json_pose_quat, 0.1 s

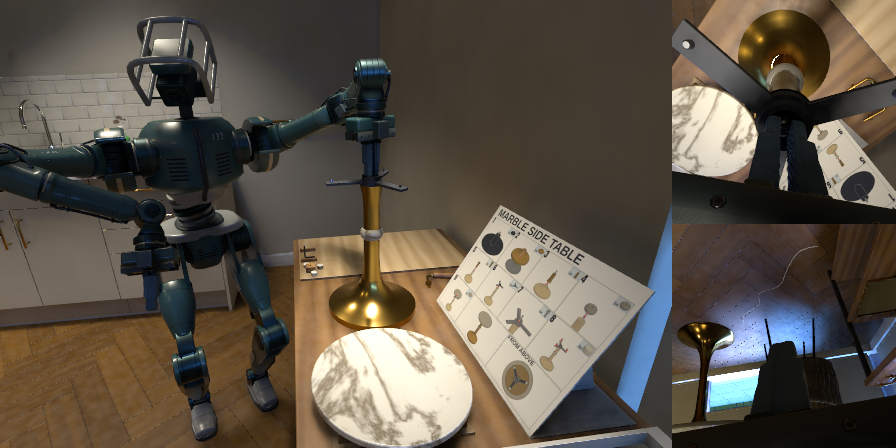R 443 -205 122, 55 -18 -82, 32 95 0, 0. L 559 303 371, 1 0 -100, -10 100 0, 8. Base. Camera 1263 -193 559, -82 46 -35, 50 86 -4
{"right": {"position": [0.443, -0.205, 0.122], "rotation": [0.299, 0.153, 0.941, -0.049], "gripper": 0.000}, "left": {"position": [0.559, 0.303, 0.371], "rotation": [0.003, -0.049, 0.999, 0.000], "gripper": 0.008}, "base": [0.000, 0.000, 0.000]}

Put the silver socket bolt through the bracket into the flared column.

{"left": {"position": [0.560, 0.304, 0.371], "gripper": 0.000}}
